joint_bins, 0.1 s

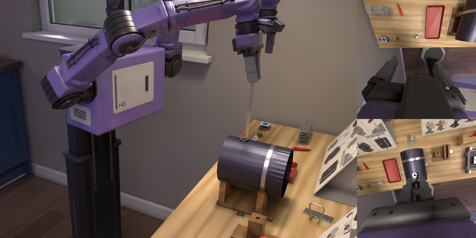R joints 132 -5 73 53 91 111 8, 532 77 416, 22 5 -97, 20 -98 0, 21. L joints 169 -14 -43 98 50 -102 -12, 392 420 417, 0 0 -100, 0 -100 0, 94. Torso joints 756. Base. Camera 983 -859 686, -56 74 -37, 79 62 3

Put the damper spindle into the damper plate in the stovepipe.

128 127 128 128 128 128 129 0 128 128 128 128 128 128 128 255 128 128 128 128
